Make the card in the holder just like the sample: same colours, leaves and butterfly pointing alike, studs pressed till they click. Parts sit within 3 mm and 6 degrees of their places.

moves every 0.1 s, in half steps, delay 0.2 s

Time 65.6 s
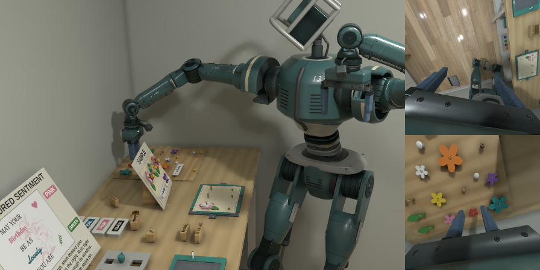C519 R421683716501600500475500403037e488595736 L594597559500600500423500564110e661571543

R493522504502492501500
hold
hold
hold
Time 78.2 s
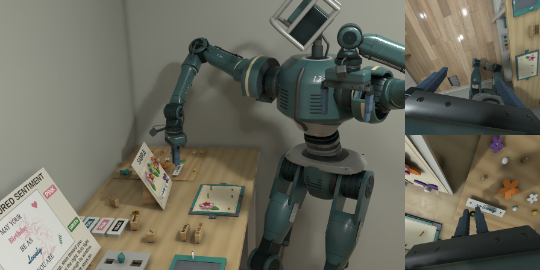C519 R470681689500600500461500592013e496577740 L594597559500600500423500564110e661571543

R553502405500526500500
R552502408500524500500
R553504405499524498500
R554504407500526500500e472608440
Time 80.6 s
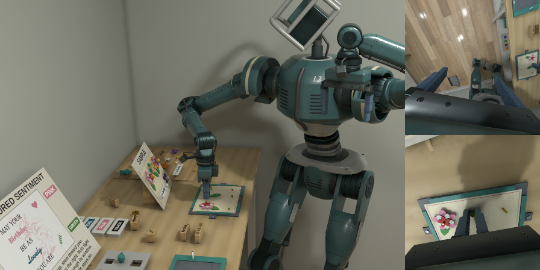C519 R498692639500600500511500599013e483630712 L594597559500600500423500564110e661571543

hold
hold
hold
R500484500
R499466504500502500540
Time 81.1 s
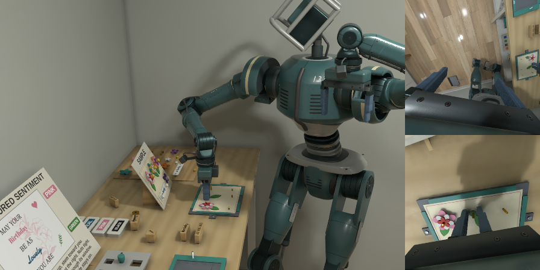C519 R498693638500600500511500599021e483630712 L594597559500600500423500564110e661571543

R494450523500512500500
R487446548500524500500
R477462578500530500500
R472482598500532500500
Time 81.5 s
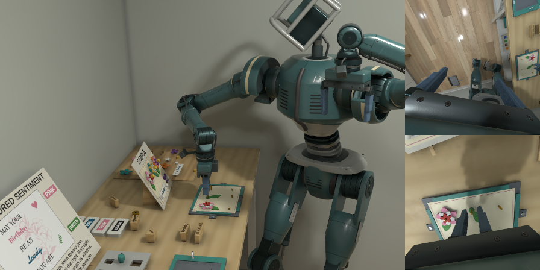C519 R498686640500600500514500599021e483626714 L594597559500600500423500564110e661571543

R468494605500532500500
R469496607500530500500
R467498608500530500500
R465498606500532500500
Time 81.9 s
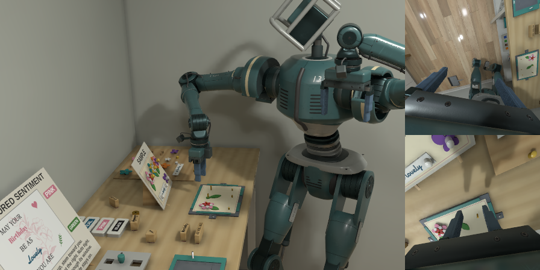C519 R492681660500600500536500593049e486604731 L594597559500600500423500564110e661571543

R455498603499532502500
R443496596499532502500e539426513
R429496585500532500500
R417498572500530500500
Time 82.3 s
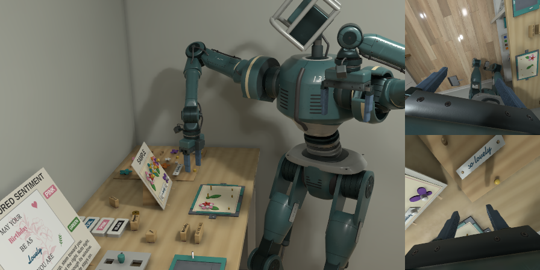C519 R486681679500600500554500584061e494576738 L594597559500600500423500564110e661571543

R406500557500530500500
R397498541500532500500
R394498521500530500500
R392500509501530502500
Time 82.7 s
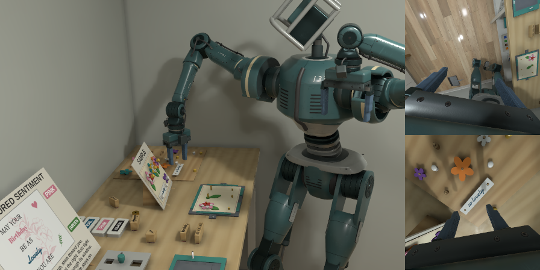C519 R467681697500600500574500567061e498571740 L594597559500600500423500564110e661571543

R392500501501530502500
R389500497501532502500
R390502495501530502500
R394504496501530502500
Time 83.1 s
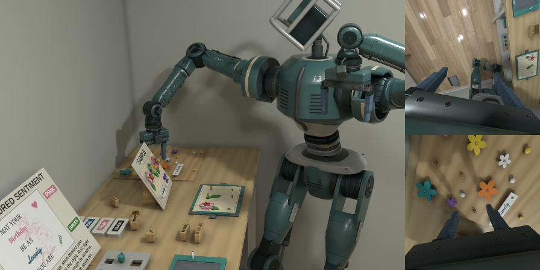C519 R444681700500600500587500548061e492582738 L594597559500600500423500564110e661571543

R407512496500532500500
R425522499502530499500
R454530499502522501500
R479532498503514503500
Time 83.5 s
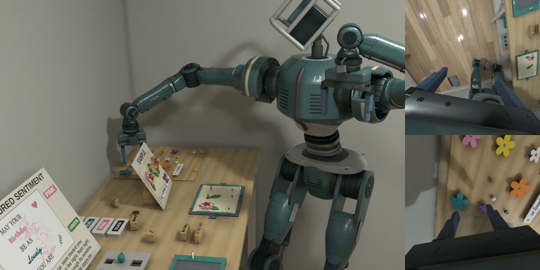C519 R422682699501600499596500527061e485602731 L594597559500600500423500564110e661571543

R492522500
R496508499501502502500
R498500501
hold
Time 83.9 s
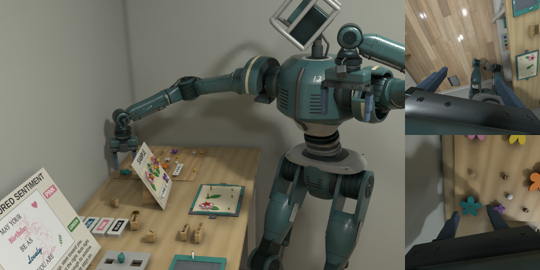C519 R416688699500600500599500515061e483611725 L594597559500600500423500564110e661571543

R500502500
R499512504
R500520506
R499520504
R499514502
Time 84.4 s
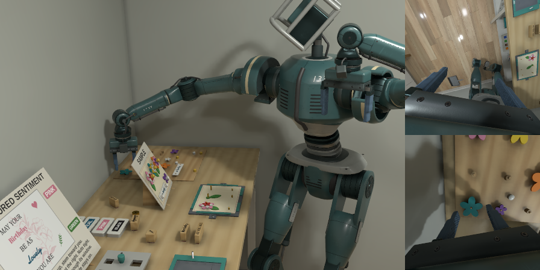C519 R415689699500600500599500515061e483612725 L594597559500600500423500564110e661571543

hold
hold
R500500500500500500485
hold
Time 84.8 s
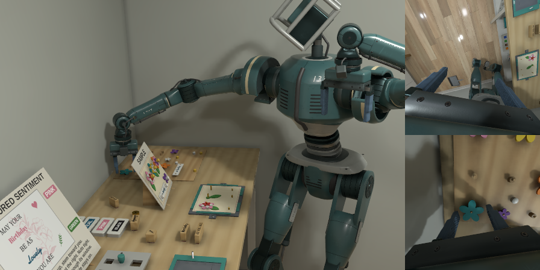C519 R415692700500600500599500515061e483613724 L594597559500600500423500564110e661571543

R500502500
hold
hold
hold
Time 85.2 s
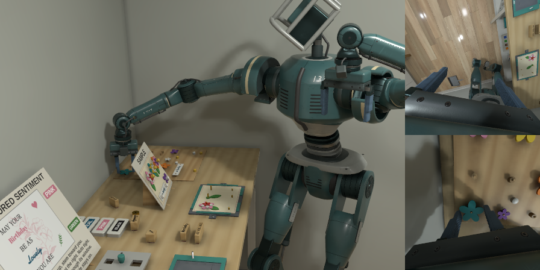C519 R415692700500600500599500515050e483613724 L594597559500600500423500564110e661571543

R500486500
R504468501
R522450504500496500500
R545448505500492500500
R572462510500490500500
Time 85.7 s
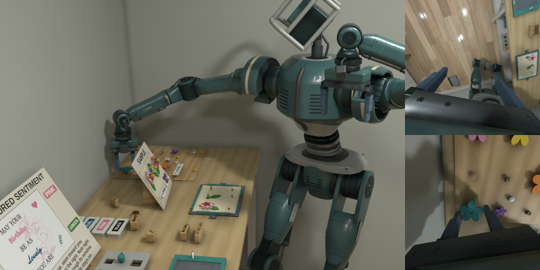C519 R416688700500600500599500516050e483611725 L594597559500600500423500564110e661571543

R593482512499488498500
R605494511499488498500e535394534
R608498506498490499500
R607500494498490499500
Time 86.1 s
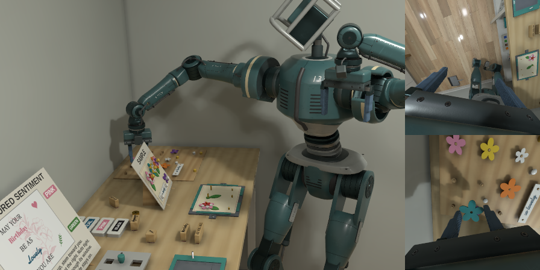C519 R432681702499600501597500524050e488592735 L594597559500600500423500564110e661571543

R604502478499488498500
R596502457501488498500
R589502442499490498500
R580502431499490498500
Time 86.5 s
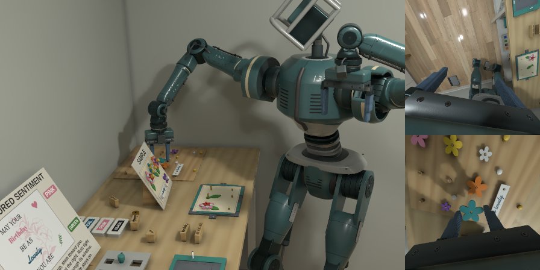C519 R455681699500600500595500532050e494576739 L594597559500600500423500564110e661571543

R572502420499488498500
R564502414500488500500
R559504412500488500500
R556504408499488498500
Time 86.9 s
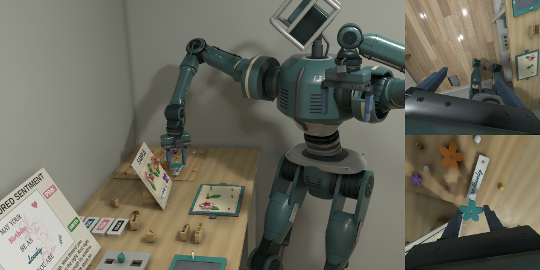C519 R471681684500600500592500539050e494575737 L594597559500600500423500564110e661571543

R556502408499488498500
R558502408500488500500
R556502408500488500500
R555504411500488500500e482628439
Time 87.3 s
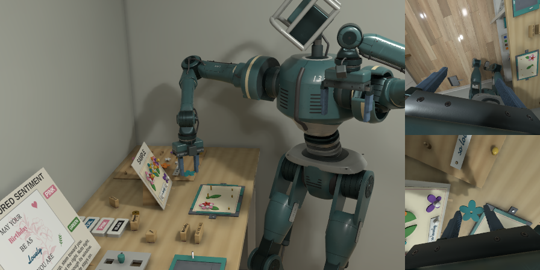C519 R484681665500600500588500547050e488592735 L594597559500600500423500564110e661571543

R554504413500488500500
R548508421500488500500
R540514436500490500500
R526522459500492500500
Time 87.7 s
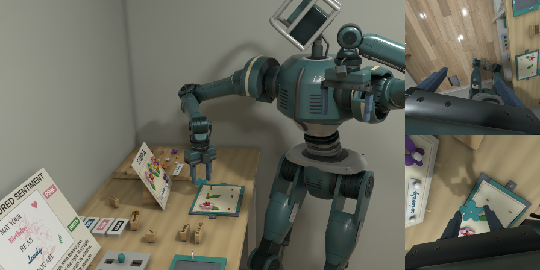C519 R495681647500600500584500554050e484619723 L594597559500600500423500564110e661571543

R515526479
R506518492500498500500
hold
hold
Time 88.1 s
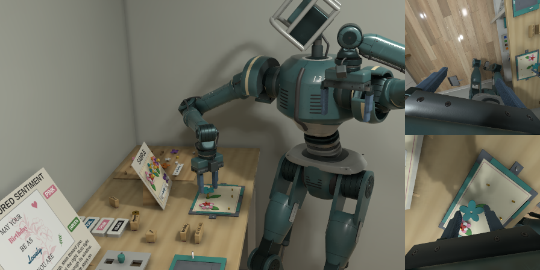C519 R500686639500600500582500558050e484631713 L594597559500600500423500564110e661571543

hold
R500504500
R498510501
R498516501
R500518500
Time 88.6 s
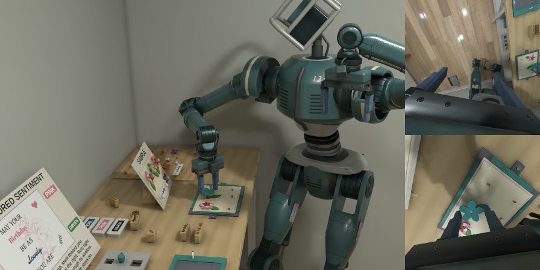C519 R500686639500600500581500558050e485632713 L594597559500600500423500564110e661571543

R500518500
R500518500
R500514500
R501508502500500500510
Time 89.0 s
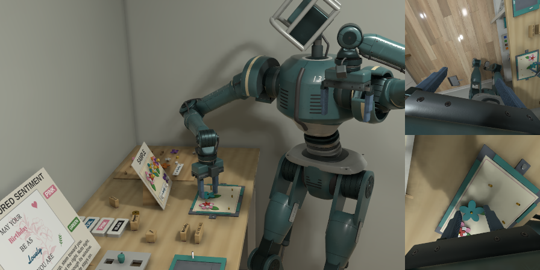C519 R500691639500600500581500558050e485633713 L594597559500600500423500564110e661571543

R501502502500500500508
R500500500
hold
hold
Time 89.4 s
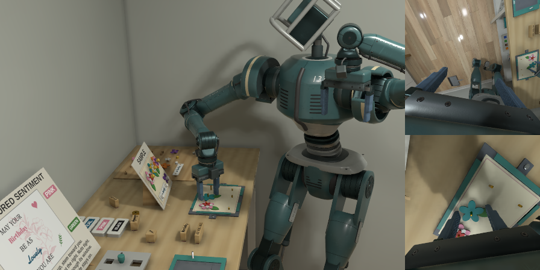C519 R500692639500600500581500558058e486633713 L594597559500600500423500564110e661571543

hold
R500484500
R499466504500498500491
R488452524500492500500
R472450548500486500500
R459464574499482498500
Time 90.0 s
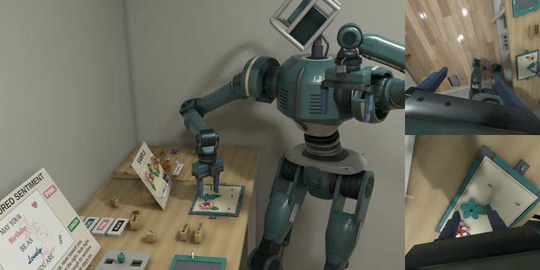C519 R500689639500600500581500559053e485632713 L594597559500600500423500564110e661571543

R450484594499480498500
R446494601500480500500
R444496602500480500500
R444496600500480500500
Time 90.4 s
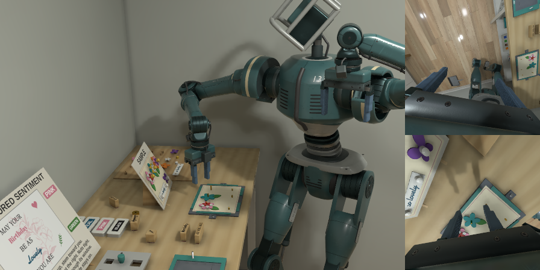C519 R492681654500600500573500568049e485612728 L594597559500600500423500564110e661571543

R442496600500480500500
R440498601500480500500e533402513
R440498599500480500500e532428509
R437498598501478502500
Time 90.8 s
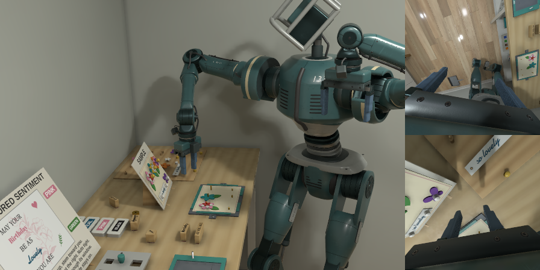C519 R482681672500600500563500578049e490583736 L594597559500600500423500564110e661571543

R438498595501478502500
R436496594500478500500
R434498594500480500500
R432498595502478499500
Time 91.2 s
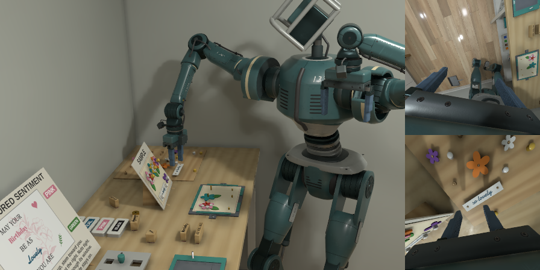C519 R469681693500600500550500586049e496570738 L594597559500600500423500564110e661571543

R431498593502478501500
R434500588502478501500
R436504588500478500500
R442512578500478500500
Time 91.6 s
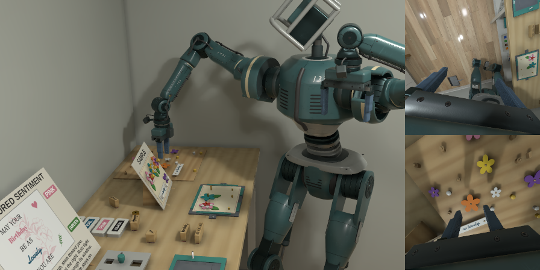C519 R452681715500600500535500594049e498571740 L594597559500600500423500564110e661571543

R452520564502480499500
R470530540502484501500
R485534519502490501500
R495524506
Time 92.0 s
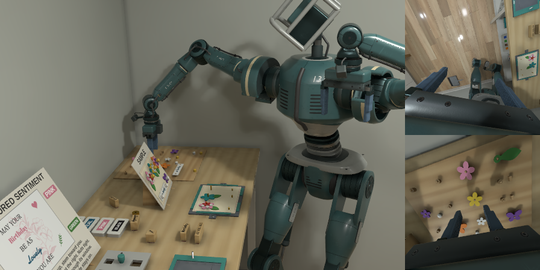C519 R440684732500600500521500598049e496579741 L594597559500600500423500564110e661571543

R499508502500498500500
R500500500
hold
R501502498
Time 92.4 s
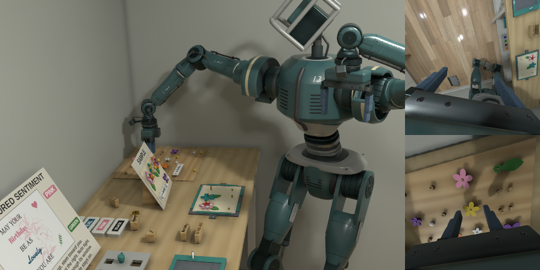C519 R438689734500600500516500599049e494583740 L594597559500600500423500564110e661571543

R501512498
R503520495
R501520498
R500514500
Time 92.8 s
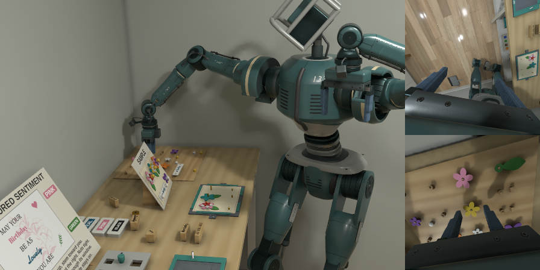C519 R438689734500600500516500599049e494583740 L594597559500600500423500564110e661571543

R500508500
hold
hold
R500500500500500500485
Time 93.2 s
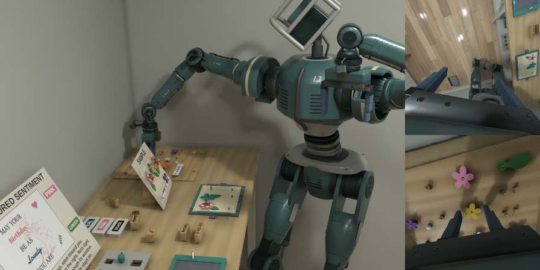C519 R438693733500600500516500599049e493585740 L594597559500600500423500564110e661571543

hold
hold
hold
hold
hold
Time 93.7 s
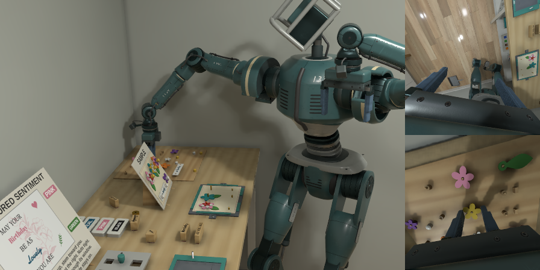C519 R438693733500600500516500599038e493585740 L594597559500600500423500564110e661571543

R500484500
R503466497
R515450479500502500500
R529448456
R542464431500504500500e521460506
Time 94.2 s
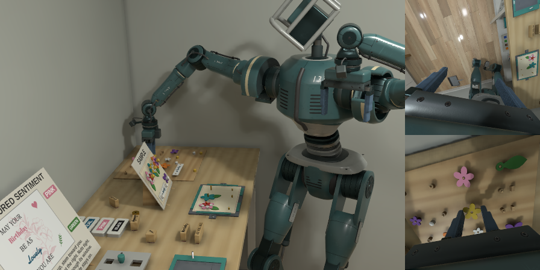C519 R439688733500600500516500599038e494583740 L594597559500600500423500564110e661571543

R554484413
R557496404499504498500
R560500405499506498500
R559502403
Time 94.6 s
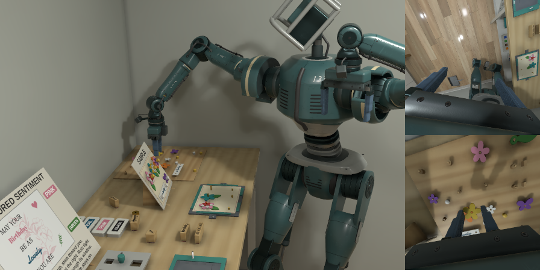C519 R449681718500600501518500598038e498574741 L594597559500600500423500564110e661571543

R561502403498506501500
R562502405
R561502403499504498500e482532497
R561504403499506498500
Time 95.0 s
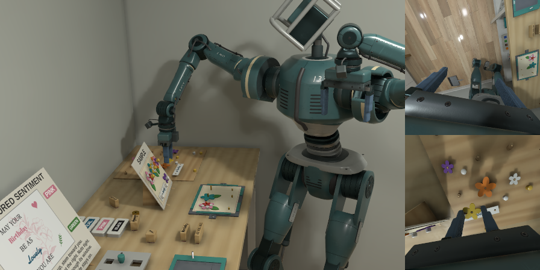C519 R462681697499600500522500598038e496572739 L594597559500600500423500564110e661571543

R559504403
R562504405500504500500
R562502405499506498500
R562502405
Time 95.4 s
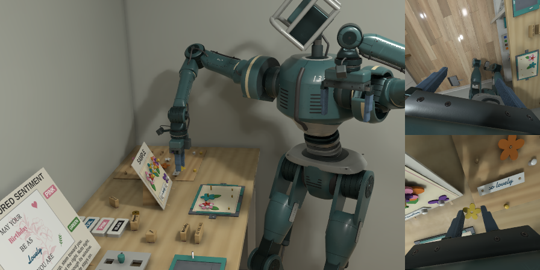C519 R475681677500600500525500597038e492581737 L594597559500600500423500564110e661571543

R562502405500504500500
R562504405500504500500
R558504408500504500500
R553508418500504500500
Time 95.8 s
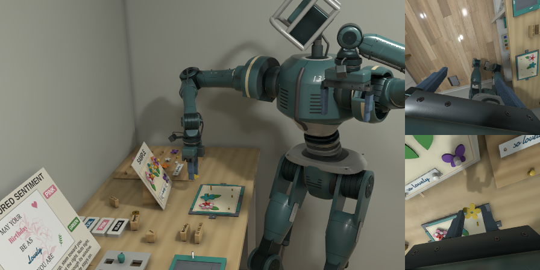C519 R488681657500600500529500596038e486603732 L594597559500600500423500564110e661571543

R544514431500504500500e495582426
R530522454e499550448
R517526474500502500500
R507518490
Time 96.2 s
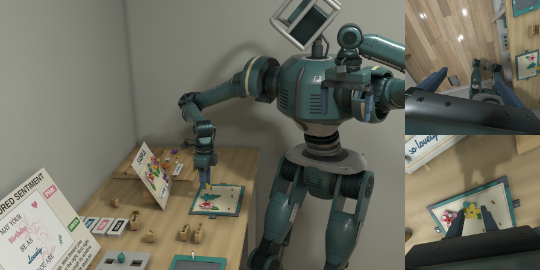C519 R498683641500600500532500595038e484626717 L594597559500600500423500564110e661571543

hold
hold
hold
R501506502
R501512502
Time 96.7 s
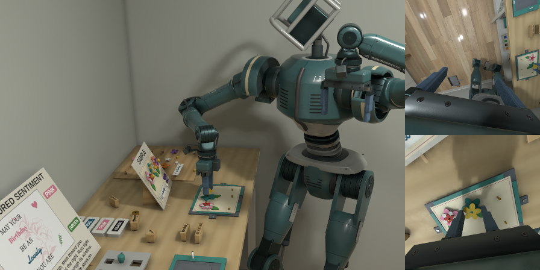C519 R500686639500600500533500595038e484631713 L594597559500600500423500564110e661571543

R500514500
R500514500
R500516500
R500516500
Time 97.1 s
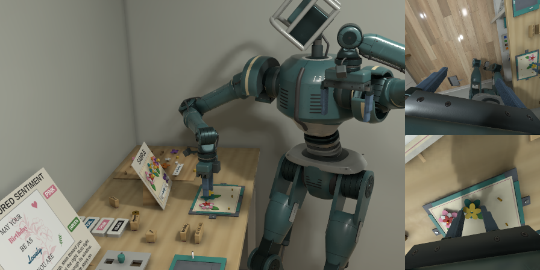C519 R500688639500600500533500595038e485631713 L594597559500600500423500564110e661571543

R500510500
R500506500500500500510
R500502500500500500507
hold
